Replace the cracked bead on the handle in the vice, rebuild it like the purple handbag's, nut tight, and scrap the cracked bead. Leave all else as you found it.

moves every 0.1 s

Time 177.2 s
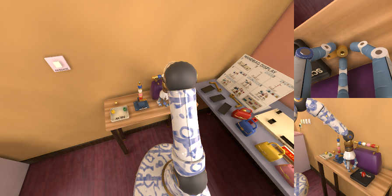C549 R534667378500600500426500567033t500476647i522512647m479512647e526552315

hold
R501500500t500505500i495498500m505497500
hold
Rt500505500i495498500m505497500
Rt500505500i495497500m505497500
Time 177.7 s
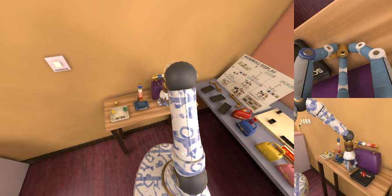C549 R534667378500600501426500567024t500480647i517510647m483510647e526552315

Rt500505500i495497500m505497500
Rt500505500i495497500m505497500
Rt500503498i495497497m505497497
Rt500508496i489494494m511494494
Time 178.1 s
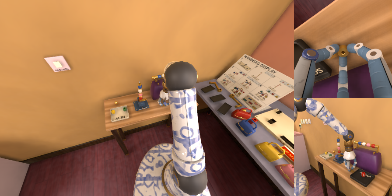C549 R534667378500600501426500567018t500483647i515509647m486508647e526552315

Rt500512493i484490489m516490489
Rt500513493i483491490m516490490
R500494500m516491490
R500483500
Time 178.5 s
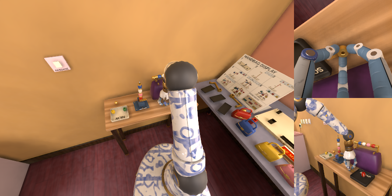C549 R534665378500600500426500567016t500484646i514508646m486508646e526552314

R496470498t500512494i484491491
R489460495
R483455494500499500500
R479453493
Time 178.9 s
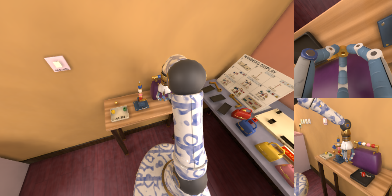C549 R529647376500600501425499566016t500484646i514508646m486508646e526545306

R476453493499499500500
R474453494499498500500
R472455495e494493484
R469456497499498500500
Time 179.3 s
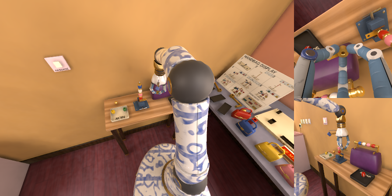C549 R517627374500600501424500565016t500484646i514508646m486508646e524541296

R466458498
R465460500500499501500
R462462503500498501500
R460466506
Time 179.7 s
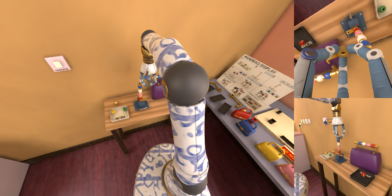C549 R501609375500600501422500563016t500484646i514508646m486508646e521540294

R463475508499499500500
R470485509
R480495507
R491504504
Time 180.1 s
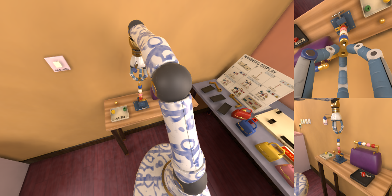C549 R490603377500600500422501563016t500484646i514508646m486508646e516545300

R497507502
hold
hold
hold
R501500500500499500500
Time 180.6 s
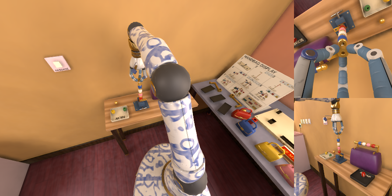C549 R489605378500600500422500563016t500484646i514508646m486508646e515545301

R501502500
R501503500
R501504500
R501505500
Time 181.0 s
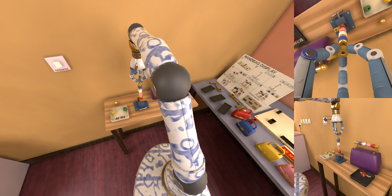C549 R489606378500600500421500562016t500484646i514508646m486508646e515545301

R500504500
R500503500
hold
hold
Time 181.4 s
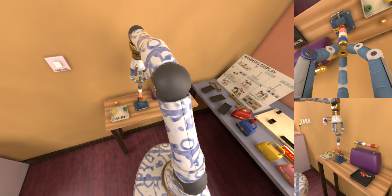C549 R489608378500600500422500562016t500484646i514508646m486508646e515545300

hold
R500505500
R500509500
R500508500
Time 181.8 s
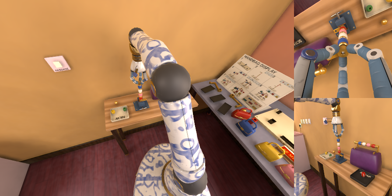C549 R489611378500600500422500562016t500484646i514508646m487508646e515545301

R500505500
R500503500
hold
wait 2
Rt500506497i492495496m508496496
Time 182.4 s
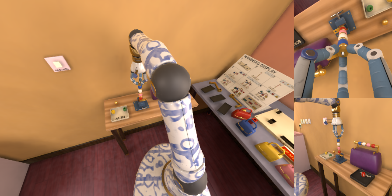C549 R489612378500600500422500562016t500484646i514508646m486508646e515545301

R500500500500501500500t500501500i499500500m501500500
Rt500499500i501501500m499500500
Rt500499500i501501500m499501500
Rt500498499i501501499m498501499
R500498500t500497500i502501500
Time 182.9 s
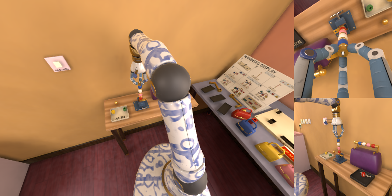C549 R489612378500600500422500563021t500481646i516509647m485509647e515545301

R500490499500499500500t500491500i507504500m492504500
R498482499500497500500t500493500
R490481500500494500500
R479484501500490500500t500499500i502501500m498502500
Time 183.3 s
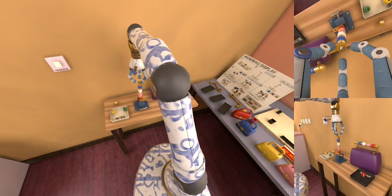C549 R487606378500600500419500559036t500474646i522513647m478512647e515545301

R467492502500486500500
R459502502500484500500
R457514503500483500500
R459522503500483500500
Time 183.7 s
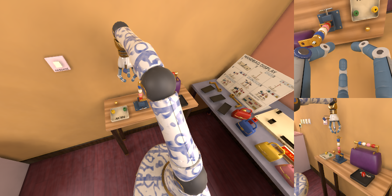C549 R471606379501600500408501538037t500474646i523513647m477513646e508552307

R464529504501483501500
R467533503501482501500
R470535502500482500500e482518507
R473537502500483500500
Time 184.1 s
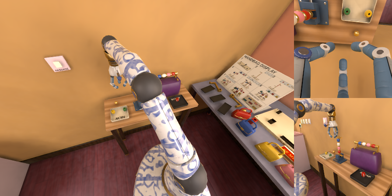C549 R456621380501600500401501512037t500474646i523513647m477513646e499560311

R476539502501483501500
R478541502501483501500
R479542501500483500500
R481543501500482500500
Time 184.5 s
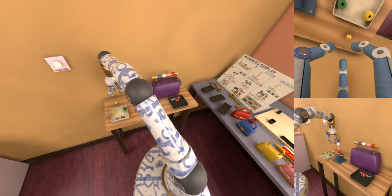C549 R446639381501600500401500485037t500474646i523513647m477513646e493569315

R484542500501483501500
R488540500501485501500
R492531500500489500500
R497521501500494500500
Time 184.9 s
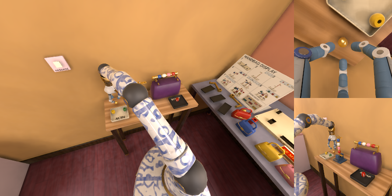C549 R440656380500600500407500463037t500474646i523513647m477513646e490577318

R500510500
R501503500
hold
hold
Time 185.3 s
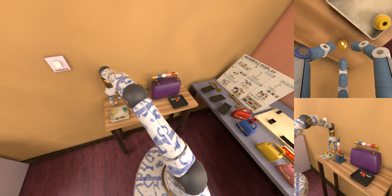C549 R440659381500600500408500462037t500474646i523513647m477513646e490578319

R500508500
R500516500
R500517500
R500513500
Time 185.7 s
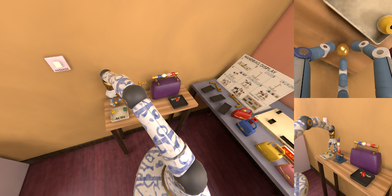C549 R440665381500600500408500462037t500474646i523513647m477513646e489579319

R500507500
hold
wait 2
Rt500504500i496497500m504497500
hold
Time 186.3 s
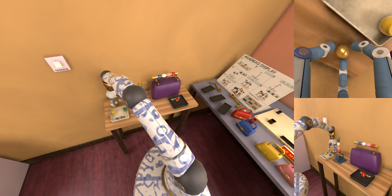C549 R440666381500600500408500462035t500474646i522513647m478513646e489580320

Rt500504500i496498500
Rt500504500i495498500m504498500
Rt500504500i495498500m504498500
Rt500504500i495497500m504498500
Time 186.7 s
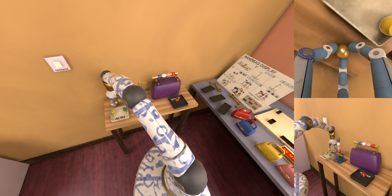C549 R440666381500600500408500462024t500480646i517510647m483510647e489580320

Rt500504500i495497500m504498500
Rt500501500i497498499m503499499
Rt500506497i491495495m509495495
Rt500511495i485491491m515492492
R500495500t500513494i484490490m516491491
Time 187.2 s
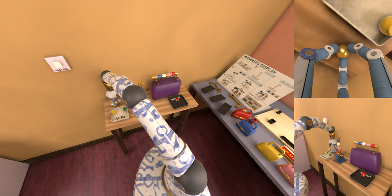C549 R440666381500600500408500462019t500482646i514508647m485509646e489580320

R501484500t500512494
R503474499500495500500
R506467498500488500500i485491491
R511464498500484500500
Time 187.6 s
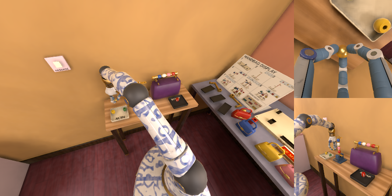C549 R441656380500600500411500454019t500482646i514508646m485509646e491575318

R515464498500483500500
R518466498500483499500
R518467498500483499500e512481491
R519467498500484500500
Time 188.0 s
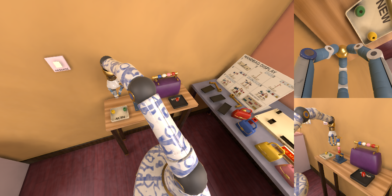C549 R448641380500600500426500432019t500482646i514508646m485509646e497566315

R520467498500484500500
R522468499500483499500
R523469499500483499500
R523470499500483500500
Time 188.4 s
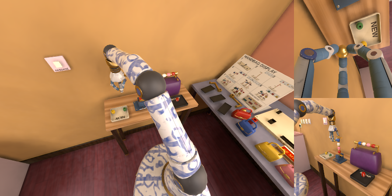C549 R458627379500600501446501416019t500482646i514508646m485509646e505558312

R524470499499483500500
R525470500499483499500
R525471500500483499500
R526472500500483500500
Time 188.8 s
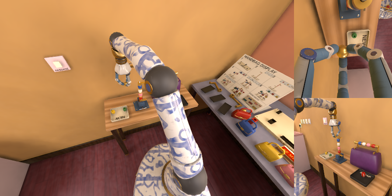C549 R468613379500600500470500405019t500482646i514508646m485509646e512552310

R527473499500484500500
R528475499500484499500
R530477499500483499500
R529483498500484500500
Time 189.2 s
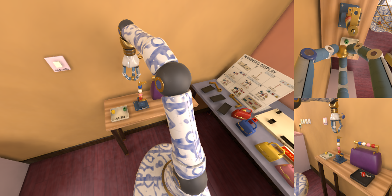C549 R481602379500600500496500400019t500482646i514508646m485509646e519548307

R526491496500487500500
R519499496500491499500
R509507498500495499500
R502508500
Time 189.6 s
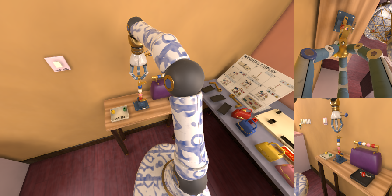C549 R489601378500600501511501401019t500482646i514508646m485509646e524544304

R500504500
hold
hold
hold
R500501499
